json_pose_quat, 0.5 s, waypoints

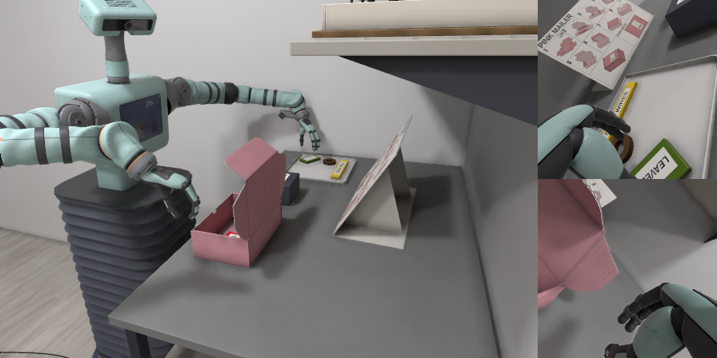R 435 -316 201, 17 3 -99, 98 12 17, 26, tips 13 20 104, 18 59 106, 4 58 106. L 447 582 74, 0 -1 -100, -86 52 -1, 68, tips 13 1 105, 18 -80 106, 4 -80 106. Base. Camera 881 -917 578, -35 85 -39, 93 37 -3
{"right": {"position": [0.435, -0.316, 0.201], "rotation": [0.056, 0.659, 0.747, 0.066], "gripper": 0.026, "thumb": [0.013, 0.020, 0.104], "index": [0.018, 0.059, 0.106], "middle": [0.004, 0.058, 0.106]}, "left": {"position": [0.447, 0.582, 0.074], "rotation": [0.000, 0.492, -0.871, 0.005], "gripper": 0.068, "thumb": [0.013, 0.001, 0.105], "index": [0.018, -0.080, 0.106], "middle": [0.004, -0.080, 0.106]}, "base": [0.000, 0.000, 0.000]}

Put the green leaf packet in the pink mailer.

{"right": {"position": [0.434, -0.317, 0.202], "rotation": [0.055, 0.659, 0.747, 0.066], "thumb": [0.013, 0.019, 0.105]}, "left": {"position": [0.448, 0.586, 0.065], "rotation": [-0.002, 0.491, -0.871, 0.000], "index": [0.018, -0.080, 0.105]}}
